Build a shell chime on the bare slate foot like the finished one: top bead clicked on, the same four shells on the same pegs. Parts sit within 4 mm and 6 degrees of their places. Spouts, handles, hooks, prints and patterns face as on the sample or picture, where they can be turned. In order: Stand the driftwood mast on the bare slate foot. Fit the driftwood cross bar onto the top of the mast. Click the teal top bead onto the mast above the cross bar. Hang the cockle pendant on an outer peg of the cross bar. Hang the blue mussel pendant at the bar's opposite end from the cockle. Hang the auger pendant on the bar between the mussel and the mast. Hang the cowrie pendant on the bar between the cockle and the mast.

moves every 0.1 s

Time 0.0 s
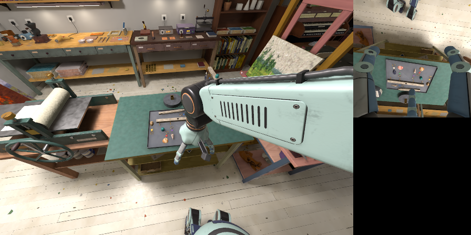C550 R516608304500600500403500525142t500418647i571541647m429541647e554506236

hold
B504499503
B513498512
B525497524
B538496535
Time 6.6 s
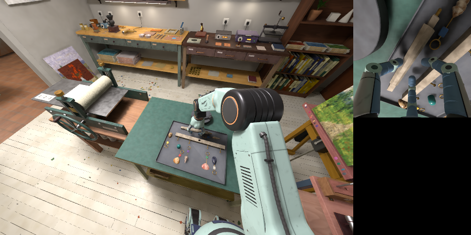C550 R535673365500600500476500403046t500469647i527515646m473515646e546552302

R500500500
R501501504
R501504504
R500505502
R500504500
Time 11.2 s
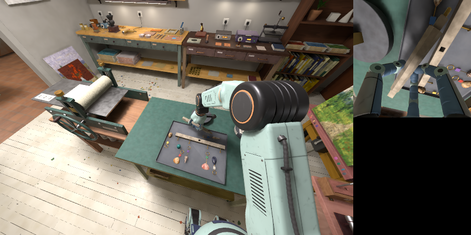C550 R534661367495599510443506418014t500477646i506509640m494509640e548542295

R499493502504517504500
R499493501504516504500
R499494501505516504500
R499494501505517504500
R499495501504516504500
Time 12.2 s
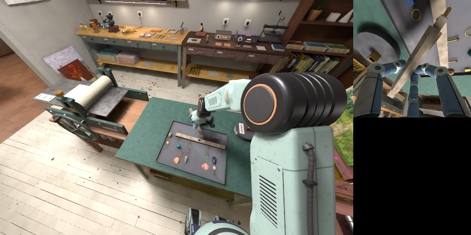C550 R533655369491595531405501469014t500477646i506509640m494509640e549534289

R499496502505515506500
R499497501504515506500
R499497501504515507500
R500497501505515508500
R500496501505515508500
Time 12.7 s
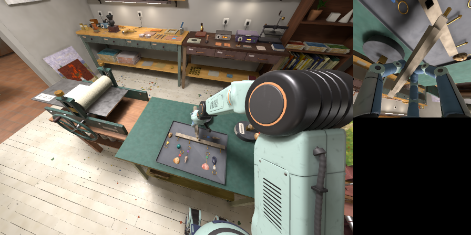C550 R533653370490590543401490497014t500477646i506509640m494509640e549532286

R499497501505515508500
R499497501504513507500
R499497501503510505500
R500499500502505503500
hold
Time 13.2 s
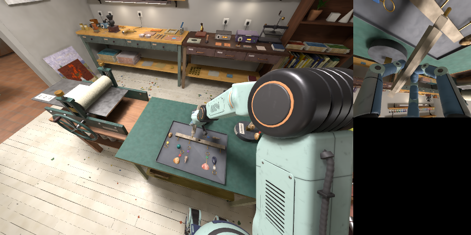C550 R532652371490586551404479517014t500477646i506509640m494509640e549531285

hold
R500499500500500500500
hold
R500500500
R500500500501503502500
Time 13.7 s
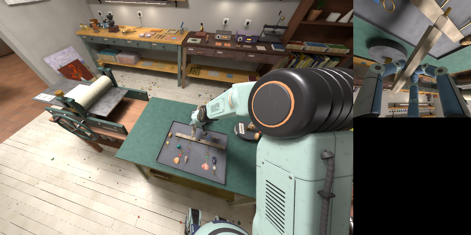C550 R532652371490585551404478517014t500477646i506509640m494509640e549531285

R499498501503508505500
R499497501504512508500
R499497501504514510500
R499496502505514511500
R499496501505514511500
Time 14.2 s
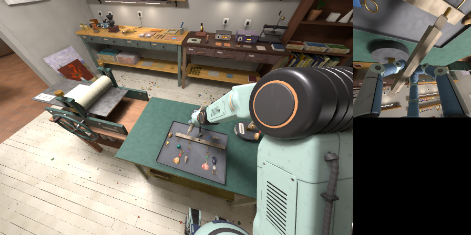C550 R532650372489580559414463535014t500477646i506509640m494509640e549530284

R500496501505514511500
R500496502505513512500
R499496502505513512500
R499496502504513512500
R499496502505512512500
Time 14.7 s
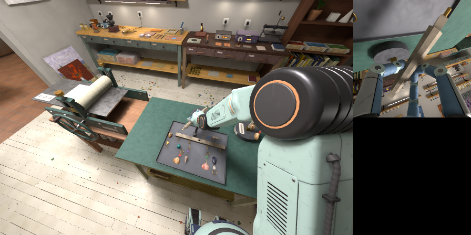C550 R532647374489571570438440551014t500477646i506509640m494509640e549529284

R500496502505512513500
R500496502505511513500
R500495503505511513500
R500495503504511514500
R500495503504511514500
